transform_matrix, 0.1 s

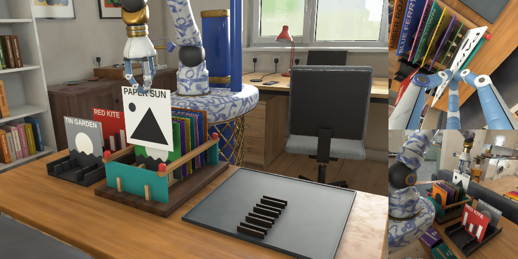R 548 142 328, -5 0 -100, 100 -1 -5, 0, tips 0 -10 146, 6 4 145, -5 4 146. Base. Camera 1295 792 502, -80 -52 -30, -53 85 -4
matrix: 0.009 0.998 -0.054 0.548 1.000 -0.009 -0.002 0.142 -0.003 -0.054 -0.999 0.328; gripper: 0.000; thumb: 0.000 -0.010 0.146; index: 0.006 0.004 0.145; middle: -0.005 0.004 0.146
base: 0.000 0.000 0.000

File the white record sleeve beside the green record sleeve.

matrix: 0.009 0.999 -0.051 0.548 1.000 -0.009 0.003 0.149 0.002 -0.051 -0.999 0.317; thumb: 0.000 0.000 0.141; index: -0.005 -0.003 0.138; middle: 0.006 -0.004 0.137
